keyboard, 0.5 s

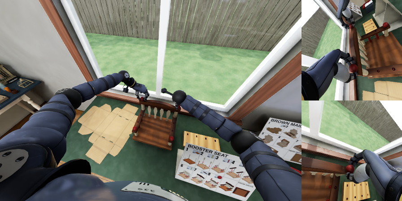R 196 580 447, 0 100 0, 60 0 80, 28, tips 14 25 124, 23 67 125, 6 68 125, -10 43 56, -22 41 51. L -65 581 520, -1 100 0, -100 -1 -6, 28, tips 14 -25 125, 24 -67 125, 6 -68 125, -10 -42 58, -22 -41 52. Base. Head 14 49. Camera 877, 0 76 65, 100 0 0

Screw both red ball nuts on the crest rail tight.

R> q41 z3 thumb 0 -2 0 ring 0 -1 4 little -1 0 3 L> s1 q37 z3 ring 0 0 5 little 0 2 3
